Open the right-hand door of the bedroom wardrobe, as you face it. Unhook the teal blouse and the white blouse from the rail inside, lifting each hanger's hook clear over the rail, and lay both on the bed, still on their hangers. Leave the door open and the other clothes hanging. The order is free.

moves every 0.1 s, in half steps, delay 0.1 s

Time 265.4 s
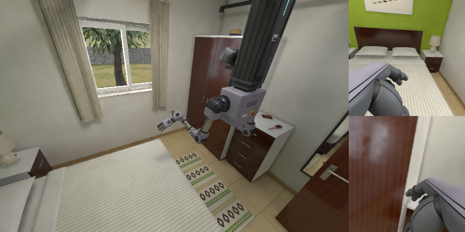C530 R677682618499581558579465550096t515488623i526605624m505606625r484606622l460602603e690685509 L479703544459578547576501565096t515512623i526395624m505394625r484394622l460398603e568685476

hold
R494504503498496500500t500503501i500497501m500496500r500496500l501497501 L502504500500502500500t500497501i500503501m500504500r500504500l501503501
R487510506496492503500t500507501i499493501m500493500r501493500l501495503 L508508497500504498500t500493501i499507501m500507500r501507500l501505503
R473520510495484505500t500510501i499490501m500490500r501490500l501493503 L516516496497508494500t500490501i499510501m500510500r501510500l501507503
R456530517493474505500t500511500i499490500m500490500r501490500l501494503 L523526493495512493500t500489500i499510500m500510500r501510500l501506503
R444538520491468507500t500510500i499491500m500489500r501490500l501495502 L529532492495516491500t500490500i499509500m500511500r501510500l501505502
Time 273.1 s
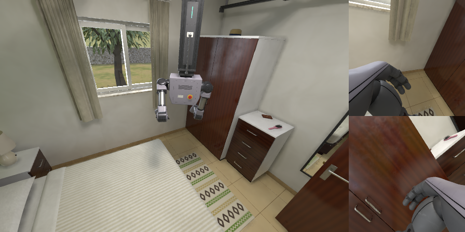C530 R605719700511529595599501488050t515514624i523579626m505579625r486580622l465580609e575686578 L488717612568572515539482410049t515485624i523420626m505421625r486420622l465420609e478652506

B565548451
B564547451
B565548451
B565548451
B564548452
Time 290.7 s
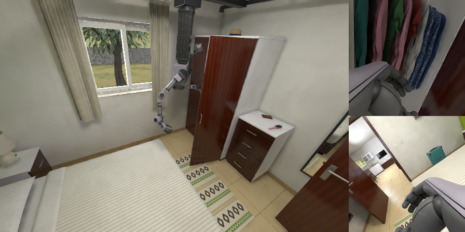C530 R505745587592539505502509400037t515521624i523572625m505573625r487573622l466574609e468658650 L632695756527563427405505469037t514479624i523427626m505427625r487426622l466426609e512673789

R536530539505496507500 L581422498491486481500
R538528541505496507500 L579418500491486481500
R539528545507496509500 L573414501491486481500
R539526545507494509500 L569410502491488479500
R539522543505494507500 L563410503489488479500
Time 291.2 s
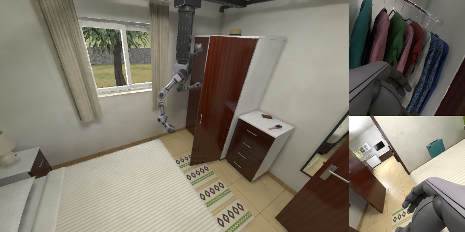C530 R514753598589545511504515401037t515521624i523572625m505573625r487573622l466574609e467659655 L652674756545551427411518458038t514480624i523427626m505427625r487426622l466426609e530682784

R539520545505494507500 L559406503487488480500
R541518544505492507500 L555402506487486482500
R541514546505492507500 L550400507487486480500
R541512546505492507500 L544398510487488480500
R541510546505492507500 L538398511487488480500
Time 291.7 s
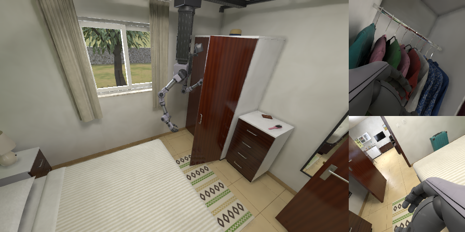C530 R525758610585550518509520402037t515521624i523572625m505573625r487573622l466574609e467660659 L667648757561534428420527446038t514480624i523427626m505427625r487426622l466426609e550686779

R541508546505490505500 L534396513485488480500
R543504548505490505500 L528394514483488478500
R543500548505490505500 L529396516485488480500
R543498548505488505500 L543410516488484490500
R543496546503488506500 L565428515492480499500
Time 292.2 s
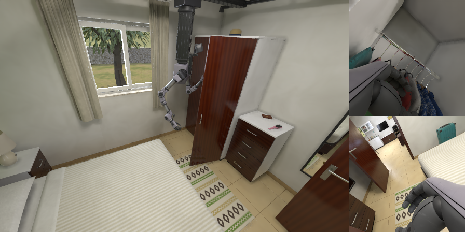C530 R535760623580553527516524404037t515521624i523572625m505573625r487573622l466574609e466660665 L676620761572514432432532434038t514480624i523427626m505427625r487426622l466426609e569685775

R543492544503488506500 L583442514496474511500
R541488546503488504500 L591444517496470517500
R543486544503486504500 L586438522495466519500
R543484546503486504500 L576430525493464519500
R543480544503486506500 L563418527491464520500
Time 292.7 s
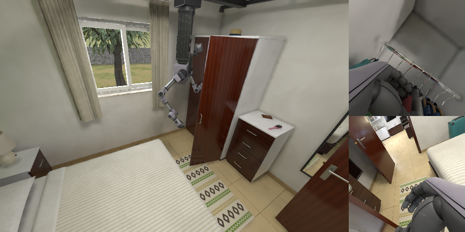C530 R546758635574556537525527407037t515521624i523572625m505573625r487573622l466574609e465661670 L697605766585519451447522418038t514480624i523427626m505427625r487426622l466426609e599674766

R541476543503488504500e494496515 L551412529488464518500
R541472543501486504500 L533408530488464514500
R541468543501486504500 L521408529486464512500
R540466541499486504500 L511414533486464512500
R540464539499486504500 L505434536488464514500
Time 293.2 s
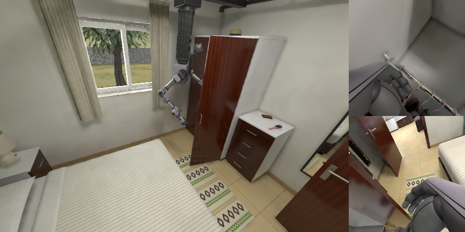C530 R556751646567559545534529411037t515521624i523572625m505573625r487573622l466574609e465661675 L708582775593527476474506404038t514480624i523427626m505427625r487426622l466426609e624649757

R538460537497484505500 L510480537492466515500
R536458535497484505500 L518524540495468519500
R531456534496486503500 L519550544497468523500
R531454532496486503500 L515554546499466522500
R529450530495486505500 L511554547501464520500
